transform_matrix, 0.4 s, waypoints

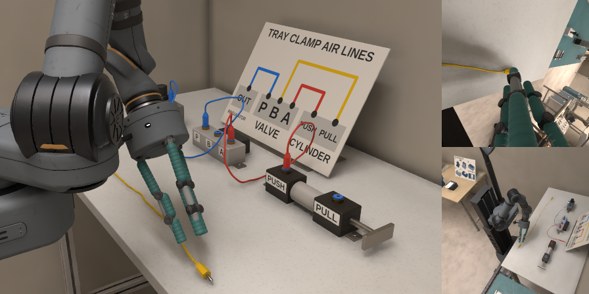R 319 -112 913, 3 -64 -76, 85 -39 36, 28. Camera -8 -690 1334, 51 77 -39, 84 -55 0
matrix: 0.530 0.847 0.027 0.319 0.658 -0.391 -0.644 -0.112 -0.535 0.359 -0.765 0.913; gripper: 0.028

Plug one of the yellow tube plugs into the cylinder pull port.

matrix: 0.547 0.835 -0.054 0.316 0.609 -0.442 -0.659 -0.141 -0.574 0.328 -0.750 0.870
